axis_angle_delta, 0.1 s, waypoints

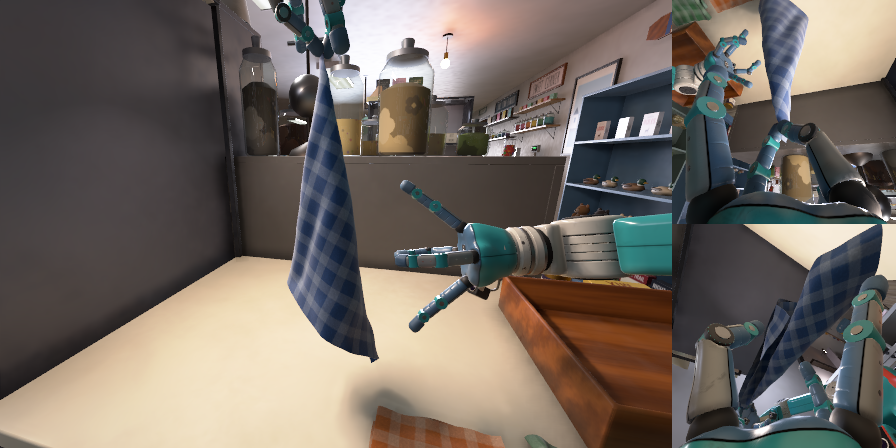R 513 16 189, -8 99 -13, -96 -4 27, 57, tips 0 -36 123, 90 0 114, 0 34 123, -96 0 109. L 481 123 439, 41 -13 -90, -44 84 -31, 0, tips 0 -1 122, 75 0 122, 0 -8 126, -83 0 119. Base. Head 14 14. Camera 167 23 321, 94 24 -25, 25 -97 0

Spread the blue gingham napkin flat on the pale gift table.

right position: 0.0 0.4 0.1; rotation: -0.81 0.05 0.59 4.1; gripper: 8.1; thumb: 0.0 -1.1 0.0; index: 0.3 0.0 -0.3; middle: 0.0 1.3 0.0; ring: 0.1 0.0 0.1
left position: -0.8 0.0 0.0; rotation: 0.96 -0.24 -0.15 0.5; thumb: 0.0 -1.3 -0.9; index: 0.1 0.0 0.0; middle: 0.0 2.7 -1.8; ring: -0.2 0.0 -0.1
base: 0.1 0.0 0.0
head: 0.0 0.2
